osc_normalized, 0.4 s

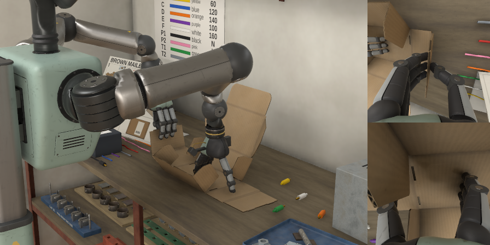R 545 -75 868, 5 1 -100, 0 100 1, 126, tips 0 -76 144, 23 74 147, 0 74 146, -23 74 147. L 548 212 943, -1 -31 -95, 2 95 -31, 0, tips 0 10 145, 23 -7 147, 0 -7 147, -23 -8 146. Base. Camera -546 -1417 1591, 56 77 -30, 81 -59 -1

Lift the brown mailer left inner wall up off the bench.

[0.000, 0.000, 0.000, 0.000, 0.000, 0.000, -0.85, 0.000, 0.000, 0.000, 0.000, 0.000, 0.000, 0.000, 0.000, 0.000, 0.000, 0.000, 0.000, -0.003, -0.310, 0.198, 0.445, -0.006, 0.004, 1.00, 0.000, -0.036, -0.022, 0.000, 0.029, -0.012, 0.000, 0.025, -0.011, 0.000, 0.025, -0.008, 0.000, 0.000, 0.000]
